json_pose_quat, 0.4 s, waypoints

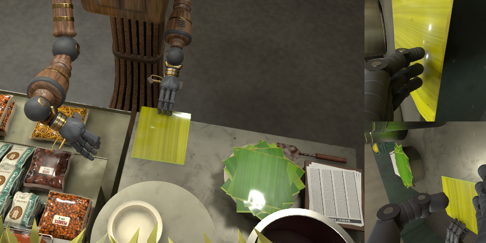R 695 55 1199, 14 83 -54, -9 -53 -84, 39, tips 0 17 124, 23 74 147, 0 74 147, -23 74 147. L 379 219 958, 89 -1 -45, -45 0 -89, 91, tips 0 99 130, 23 -10 147, 0 -10 147, -23 -10 147. Camera 1224 320 2410, -49 -1 -87, -15 99 7
{"right": {"position": [0.695, 0.055, 1.199], "rotation": [0.478, -0.874, 0.073, -0.042], "gripper": 0.039, "thumb": [0.000, 0.017, 0.124], "index": [0.023, 0.074, 0.147], "middle": [0.000, 0.074, 0.147], "ring": [-0.023, 0.074, 0.147]}, "left": {"position": [0.379, 0.219, 0.958], "rotation": [0.369, -0.600, 0.604, -0.372], "gripper": 0.091, "thumb": [0.000, 0.099, 0.130], "index": [0.023, -0.010, 0.147], "middle": [0.000, -0.010, 0.147], "ring": [-0.023, -0.010, 0.147]}}

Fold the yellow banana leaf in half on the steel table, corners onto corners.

{"right": {"position": [0.695, 0.056, 1.198], "gripper": 0.040, "thumb": [0.000, 0.017, 0.123]}, "left": {"position": [0.378, 0.221, 0.954], "rotation": [0.397, -0.586, 0.583, -0.399], "gripper": 0.090, "middle": [0.000, -0.010, 0.146]}}
